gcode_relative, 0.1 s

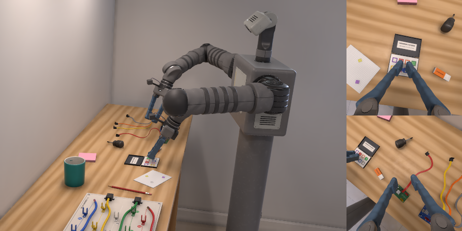R 441 -283 119, 35 23 -91, 54 -84 0, 40. L 448 -17 39, 44 -8 -89, -18 -98 0, 9. Camera 588 1761 798, -12 -95 -31, -99 10 8

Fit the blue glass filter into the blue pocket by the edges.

T2 G91 G1 X-0.4 Y-0.2 Z-3.0 A-0.2 B0.0 C-0.3 S8.9
